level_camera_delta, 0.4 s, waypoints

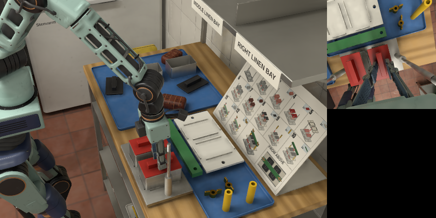R -12 872 820, 9 100 3, 36 0 -93, 28. Base. Camera 970, 0 64 77, 100 0 0

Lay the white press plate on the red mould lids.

R502480502500500499500 B500500500
